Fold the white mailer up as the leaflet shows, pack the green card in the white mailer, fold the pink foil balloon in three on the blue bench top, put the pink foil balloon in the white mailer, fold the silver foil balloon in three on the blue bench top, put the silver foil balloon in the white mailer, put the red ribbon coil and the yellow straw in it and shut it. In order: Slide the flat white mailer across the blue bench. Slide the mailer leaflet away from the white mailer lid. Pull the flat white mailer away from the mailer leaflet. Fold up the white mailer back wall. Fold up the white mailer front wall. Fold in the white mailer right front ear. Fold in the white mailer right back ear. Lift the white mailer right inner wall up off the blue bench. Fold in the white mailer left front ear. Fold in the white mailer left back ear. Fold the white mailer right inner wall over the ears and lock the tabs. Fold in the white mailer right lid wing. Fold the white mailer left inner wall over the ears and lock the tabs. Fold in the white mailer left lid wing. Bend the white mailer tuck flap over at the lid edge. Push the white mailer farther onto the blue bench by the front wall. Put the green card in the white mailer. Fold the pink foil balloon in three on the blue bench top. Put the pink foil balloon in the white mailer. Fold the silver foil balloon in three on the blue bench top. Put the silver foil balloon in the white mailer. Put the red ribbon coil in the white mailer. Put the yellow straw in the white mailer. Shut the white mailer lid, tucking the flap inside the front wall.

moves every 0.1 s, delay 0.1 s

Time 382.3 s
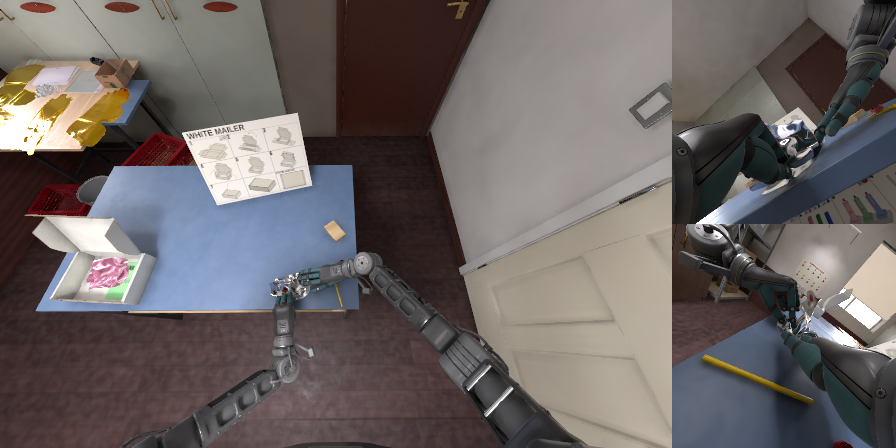C564 R498720295480598499402480492029t556604575i527643597m504653602r483645597e580643236 L466707281490558581507581442000t513459625i517446626m506455565r490458557e413642189 E500564

hold
L499497500503500501500
L499492499507500501500
Rm500489511 L500488500509500501500
L500488501509500501500
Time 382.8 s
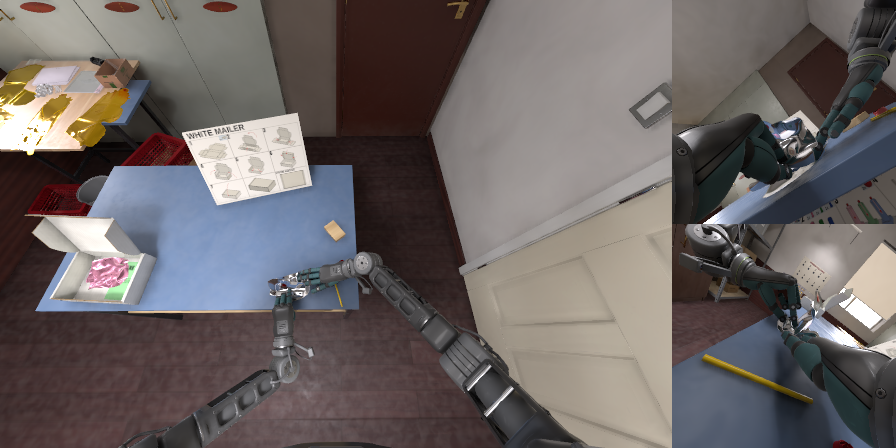C564 R498720295480598499402480492030t556604575i527643597m504654602r483645597e580643236 L465705281490554584506584446000t513459625i517447626m506455565r490458557e413642190 E500564

L500488502509500501500
L500489502509500501500
L501493501
Rm500488511 L501498501502500500500
L500500500
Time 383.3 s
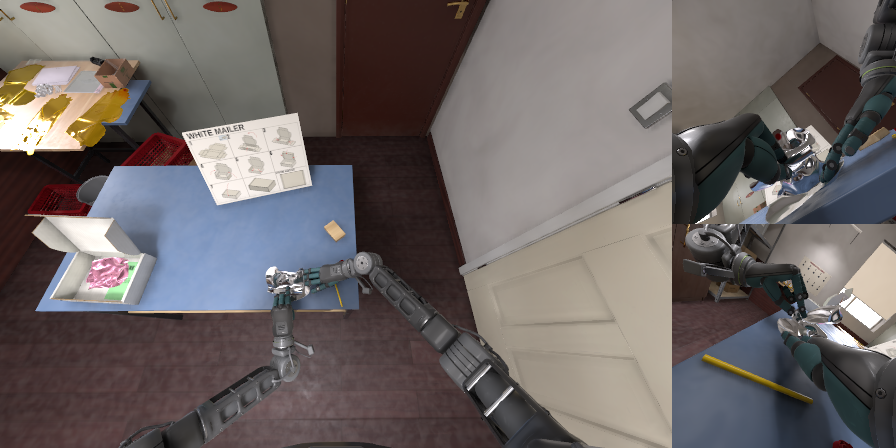C564 R498720295480598499402480492030t556604575i527643597m504654602r483645597e580643236 L465699283489541591505591459000t513459625i517447626m506455565r490458557e414643192 E500564

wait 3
Rm501488511
hold
Rm501488512 L500502499499500500500
Rm500487512 L501507497496500500500
L501511495493500499500
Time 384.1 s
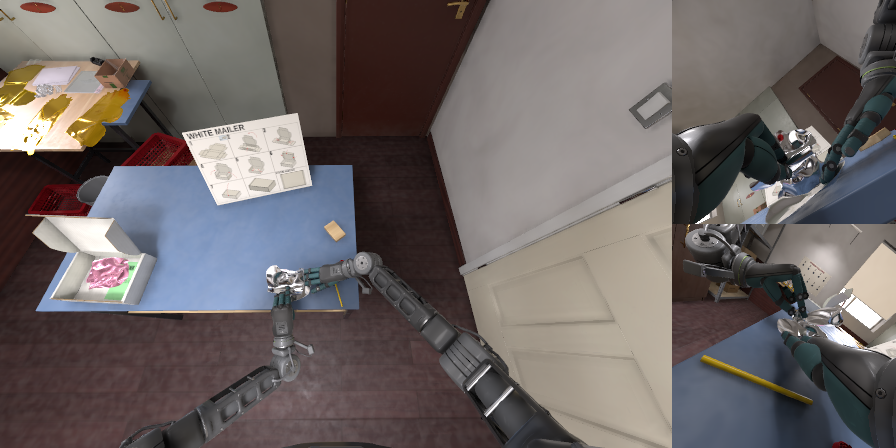C564 R497720295480598499402480492029t556604575i527643597m504653602r483645597e580643236 L465699283489541591505591459000t513459625i517447626m506455565r490458557e414643192 E500564

Rm500488512 L501512495492500499500
Rm500488512 L501510497493500499500
L501508498495500499500
R502504498 L500507499497500500500
R501501498m500488512 L500507499497500500500
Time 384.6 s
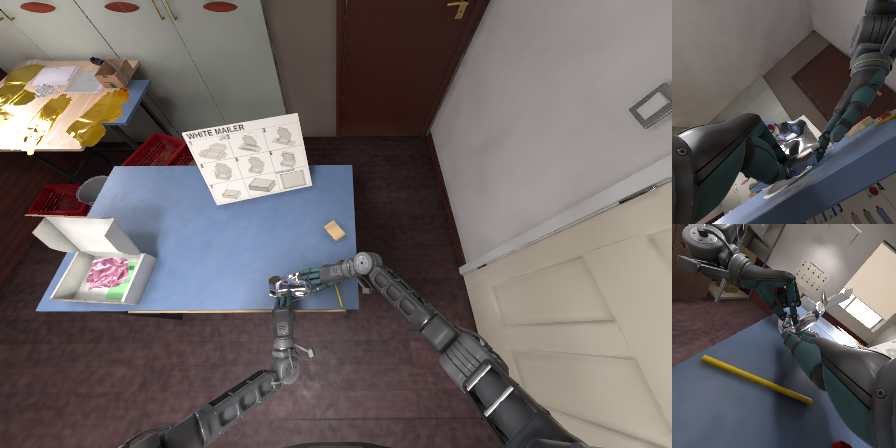C564 R498720295480598499402480492029t556604575i527643597m504653602r483645597e580643236 L466705281490551585506586449000t513459625i517447626m506455565r490458557e414642190 E500564

R499498498 L501506499497500499500
R498497498m500490510
R501497499m501491508
R512498502m501491508
R522498505m501493506
